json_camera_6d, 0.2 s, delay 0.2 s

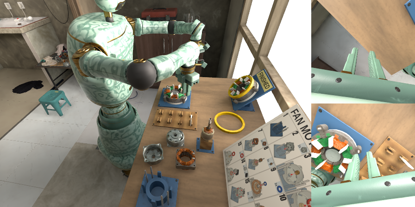R 153 -56 830, 8 76 64, 57 50 -66, 17. L 235 -246 1032, 7 76 64, -92 30 -25, 24. Base. Camera 593, -7 -76 -64
{"right": {"position": [0.153, -0.056, 0.830], "rotation": [0.820, -0.415, 0.395, 0.568, 0.497, -0.656], "gripper": 0.017}, "left": {"position": [0.235, -0.246, 1.032], "rotation": [0.384, 0.573, -0.724, -0.921, 0.300, -0.250], "gripper": 0.024}, "base": [0.000, 0.000, 0.000]}

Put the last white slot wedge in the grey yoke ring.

{"right": {"position": [0.157, 0.009, 0.753], "rotation": [0.394, -0.616, 0.682, 0.916, 0.205, -0.345], "gripper": 0.017}, "left": {"position": [0.235, -0.247, 1.031], "rotation": [0.384, 0.573, -0.724, -0.920, 0.301, -0.250], "gripper": 0.024}, "base": [0.000, 0.000, 0.000]}
